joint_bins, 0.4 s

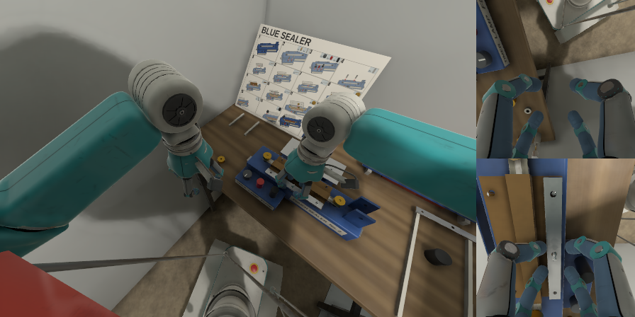R joints 36 9 -61 73 38 -84 -54, 367 -49 71, -4 -1 -100, -42 91 1, 34, tips 0 -23 122, 24 0 123, 0 24 123, -22 0 122. L joints -3 7 -29 113 5 -108 44, 277 171 122, -1 1 -100, -97 -24 0, 48, tips 0 31 123, 31 0 123, 0 -31 123, -31 0 123. Torso joints 651. Base. Head 20 55. Camera 143 25 455, 54 20 -82, 34 -94 0

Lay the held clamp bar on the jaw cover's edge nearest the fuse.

129 139 135 155 132 108 140 92 128 128 128 128 128 128 128 129 128 129 128 128 128 128 128 128 128 128 128 98 128 128 128 128 128 128 128 128 128 128 128 128 128 128 128 128 128 128
